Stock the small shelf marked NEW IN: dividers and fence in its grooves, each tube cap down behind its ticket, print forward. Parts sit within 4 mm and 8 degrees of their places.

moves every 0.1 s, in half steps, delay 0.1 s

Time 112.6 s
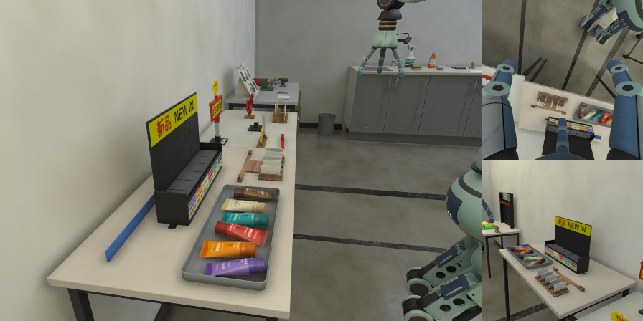C522 R630535552500600500462500408142t500418647i571541647m429541647e678465481

hold
B502501500
B508505500
B517510500
B526516500
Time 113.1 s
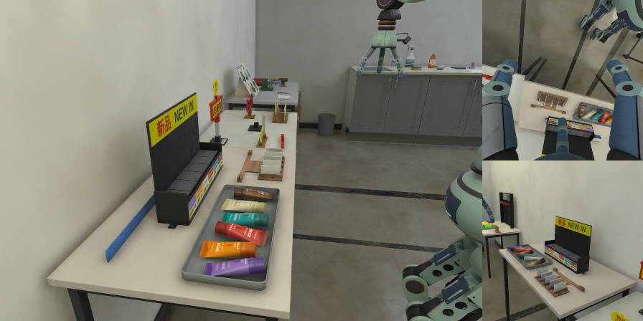C522 R629535552500600499462499408142t500418647i571541647m429541647e676465481

B534521500
B540525500
B545527500
B550530500
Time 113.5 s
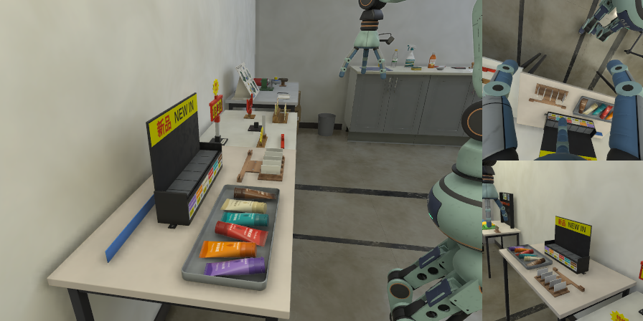C522 R607535549500600500462500408142t500418647i571541647m429541647e654465477

B555533500
B557535500
B558535500
B558535500
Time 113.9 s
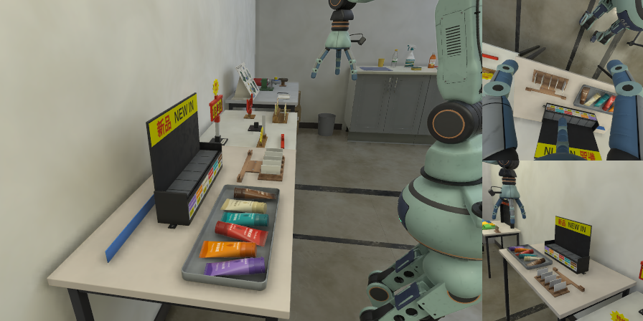C522 R578535544500600500462500408142t500418647i571541647m429541647e626465473

B556534500
B554533500
B550530500
B545527500
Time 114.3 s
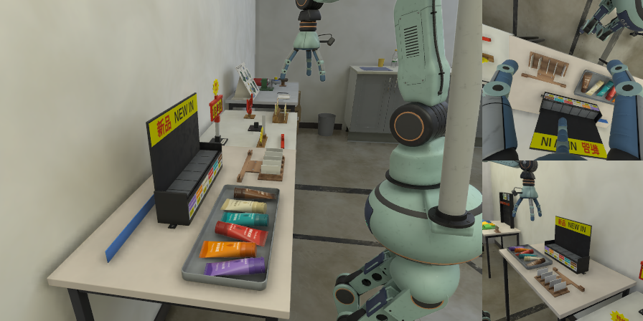C522 R553536541500600500462500408142t500418647i571541647m429541647e604465470

B539524500
B532520500
B525515500
B517510500
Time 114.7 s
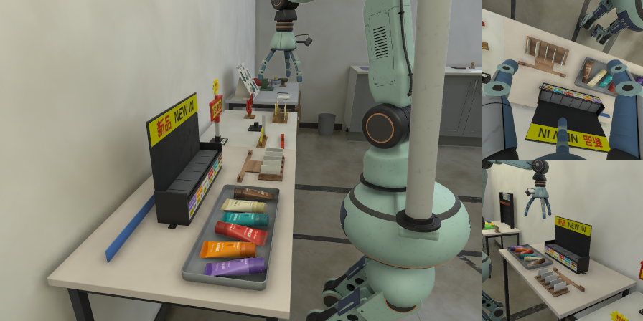C522 R533536538500600500462500408142t500418647i571541647m429541647e581465466

B508505500
hold
hold
hold
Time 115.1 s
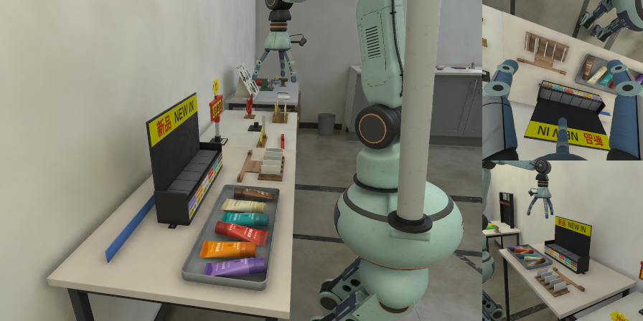C522 R532535537500600500462500408142t500418647i571541647m429541647e579465466

hold
hold
hold
hold
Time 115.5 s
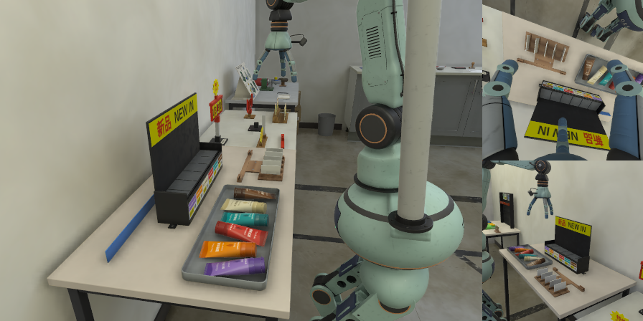C522 R531535537500600500462500408142t500418647i571541647m429541647e579465466

R500502500
R500514500e500512500
R502530499e500532500
R504544498e499548498
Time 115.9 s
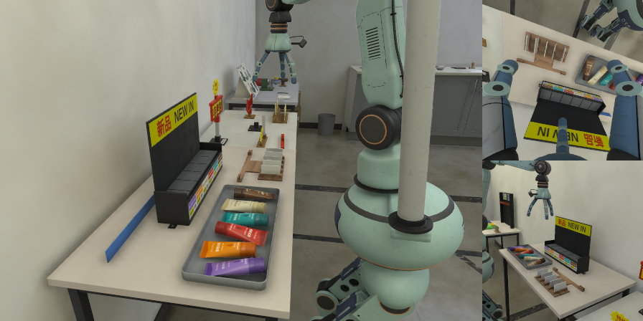C522 R531539538500600499462500408142t500418647i571541647m429541647e579468466

R504546498500500500500e497550499
R498548501e498548501
R496544502e500544500
R498538501e499542498
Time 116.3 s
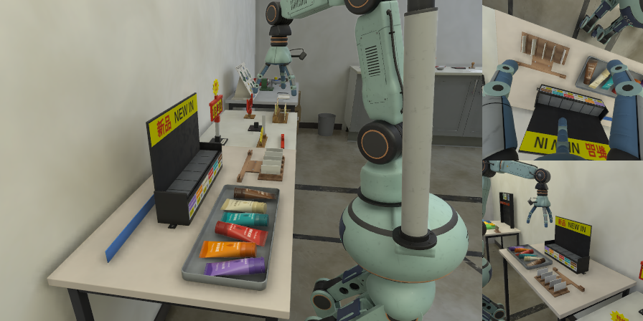C522 R531550537500600499462500408142t500418647i571541647m429541647e578478466

R500530500e501540497
R500518500e501534497
hold
hold
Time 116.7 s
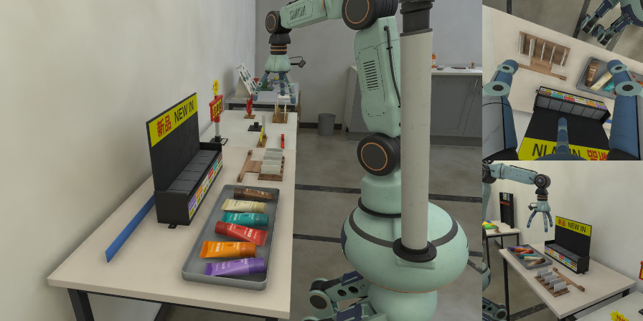C522 R531554537500600499462500408142t500418647i571541647m429541647e578485466

hold
hold
hold
R501512508t500512500i490494500m510494500
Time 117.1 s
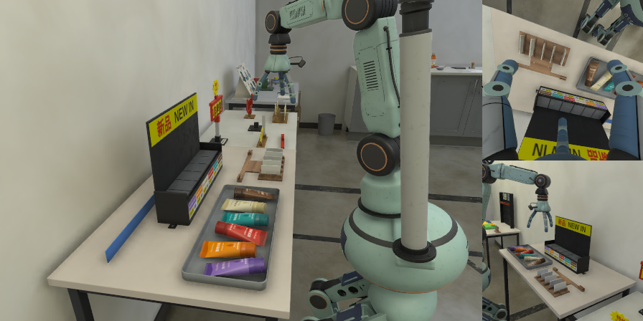C522 R531554537500600499462500408142t500418647i571541647m429541647e578485466

R504526520
R509546537501498502500t500510499i491495499m509495499
R513564553501496502500t500507499i491495499m509495499
R515572561502494504500t500506500i490495500m510495500
